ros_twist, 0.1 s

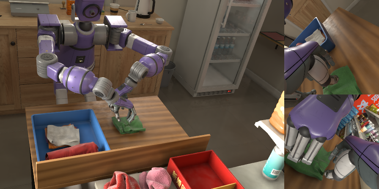R 601 84 85, 8 10 -99, 1 99 10, 28, tips 15 25 124, 21 68 125, 4 68 125, -12 69 122. L 512 88 85, 13 10 -99, 1 99 10, 28, tips 15 -25 124, 21 -68 125, 4 -68 125, -13 -69 122. Base. Camera 1634 -404 927, -75 41 -52, 39 91 16

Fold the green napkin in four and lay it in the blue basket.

right_twist: {linear: {x: 0.010, y: 0.100, z: 0.006}, angular: {x: -0.12, y: 0.11, z: 0.02}}
right_gripper: {position: 0.028}
right_thumb: {thumb_x: 0.000, thumb_y: 0.000, thumb_z: 0.000}
right_index: {index_x: 0.000, index_y: 0.000, index_z: 0.000}
right_middle: {middle_x: 0.000, middle_y: 0.000, middle_z: 0.000}
right_ring: {ring_x: 0.000, ring_y: 0.000, ring_z: 0.000}
left_twist: {linear: {x: 0.001, y: 0.117, z: 0.007}, angular: {x: -0.16, y: 0.05, z: 0.00}}
left_gripper: {position: 0.028}
left_thumb: {thumb_x: 0.000, thumb_y: 0.000, thumb_z: 0.000}
left_index: {index_x: 0.000, index_y: 0.000, index_z: 0.000}
left_middle: {middle_x: 0.000, middle_y: 0.000, middle_z: 0.000}
left_ring: {ring_x: 0.000, ring_y: 0.000, ring_z: 0.000}
cmd_vel: {linear: {x: 0.000, y: 0.000}, angular: {z: 0.00}}
